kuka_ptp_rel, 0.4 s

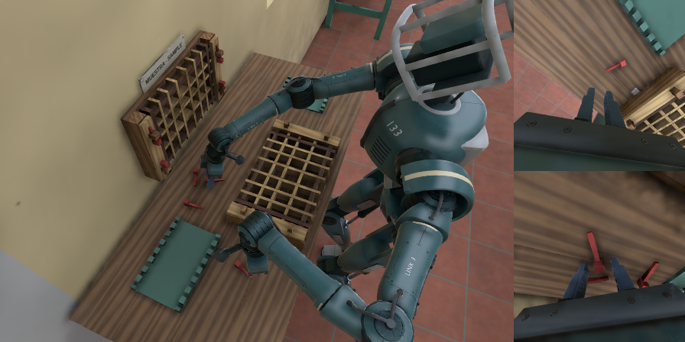R joints 72 -2 -88 37 -109 64 25, 631 -8 25, 24 8 -97, -30 95 0, 40. L joints 93 70 -96 109 -90 87 -126, 421 340 172, 0 0 -100, 26 -97 0, 18. Torso joints 413. Base. Camera 385 664 1039, 7 -58 -81, -99 -13 1

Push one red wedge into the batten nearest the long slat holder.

R: PTP_REL {A1 -0.38, A2 -1.11, A3 0.13, A4 -2.43, A5 0.27, A6 -0.65, A7 -1.34}
